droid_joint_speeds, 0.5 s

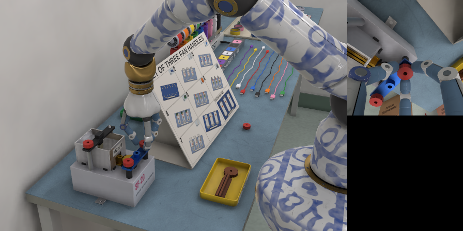R joints -31 46 -44 100 39 51 139, 538 -12 131, 0 -2 -100, -98 -17 1, 24, tips 0 -19 146, 17 11 147, -18 11 146. Torso joints 589. Base. Camera 122 797 714, 33 -81 -49, -92 -38 0

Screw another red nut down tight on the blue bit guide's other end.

[0.28, -0.16, 0.41, 0.01, -0.37, -0.15, -1.72, 0.80, 0.000, -0.002, 0.000, 0.006, 0.000, 0.000, -0.003, 0.001, 0.000, 0.000, 0.000, 0.000, 0.000]
